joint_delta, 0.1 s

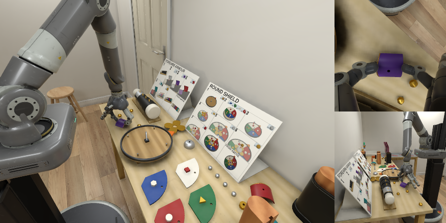R joints -34 44 22 119 -44 26 -58, 332 366 34, -1 2 -100, -71 70 2, 49, tips 0 -38 162, 30 116 164, 0 35 164, -30 119 161. Torso joints 780. Base. Camera 330 -549 657, 25 81 -53, 96 -30 0

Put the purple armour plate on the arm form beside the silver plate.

R514482516506506518484485t500502500i500501499m500497500r500500500
